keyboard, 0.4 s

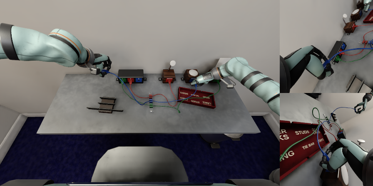R 333 524 391, -7 98 21, -100 -6 -6, 2, tips 16 28 90, 15 48 91, 5 38 52. L -146 346 330, 2 100 0, -38 1 -93, 5, tips 16 -27 90, 15 -50 91, 6 -38 53. Base. Head 0 50. Camera 556, 0 84 54, 100 0 0

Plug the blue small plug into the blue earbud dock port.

R> a1 f4 w10 q2 j2 x2 L> d3 f7 w1 x5
